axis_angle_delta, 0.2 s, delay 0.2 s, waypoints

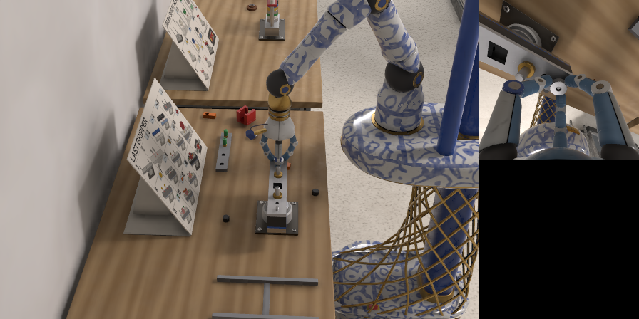R 424 219 988, 0 0 -100, 1 -100 0, 27, tips 0 -21 145, 17 10 145, -18 15 146. Base. Camera 408 1770 2142, 7 -80 -60, -100 -7 -2

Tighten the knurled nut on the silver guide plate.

position: 0.0 0.0 0.3; gripper: 3.0; thumb: 0.0 -0.3 0.0; index: 0.4 -0.1 0.0; middle: -0.3 0.1 0.0
base: 0.0 0.0 0.0
